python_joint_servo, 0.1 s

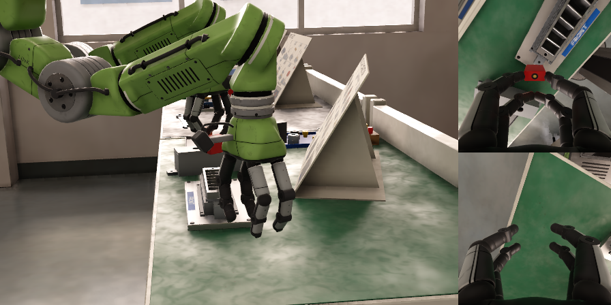R joints 49 -33 86 59 122 145 -24, 316 -470 109, 0 0 -100, -11 99 0, 52, tips 18 -34 147, 18 34 146, -18 34 147, -18 -33 146. L joints -26 -20 78 55 63 -151 101, 442 24 124, 0 0 -100, -98 -22 -1, 28, tips 18 22 146, 18 -22 146, -18 -6 141, -18 6 141. Torso joints 711. Base. Camera -33 -1210 412, 38 89 -24, 92 -40 -3
right.servo_j([0.860, -0.583, 1.502, 1.025, 2.128, 2.539, -0.418])
right.gripper.move(0.052)
right.move_thumb(0.018, -0.034, 0.147)
right.move_index(0.018, 0.034, 0.146)
right.move_middle(-0.018, 0.034, 0.147)
right.move_ring(-0.018, -0.033, 0.146)
left.servo_j([-0.450, -0.341, 1.370, 0.966, 1.092, -2.640, 1.764])
left.gripper.move(0.028)
left.move_thumb(0.018, 0.022, 0.146)
left.move_index(0.018, -0.022, 0.146)
left.move_middle(-0.018, -0.006, 0.141)
left.move_ring(-0.018, 0.006, 0.141)
torso.move(0.711)
base.move(0.000, 0.000, 0.000)

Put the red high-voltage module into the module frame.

right.servo_j([0.861, -0.582, 1.501, 1.024, 2.129, 2.540, -0.418])
right.move_index(0.018, 0.034, 0.147)
right.move_ring(-0.018, -0.034, 0.146)
left.servo_j([-0.588, -0.281, 1.317, 0.951, 1.075, -2.611, 1.649])
left.gripper.move(0.013)
left.move_thumb(0.018, 0.004, 0.140)
left.move_index(0.018, 0.004, 0.137)
left.move_middle(-0.018, 0.002, 0.137)
left.move_ring(-0.018, -0.002, 0.137)
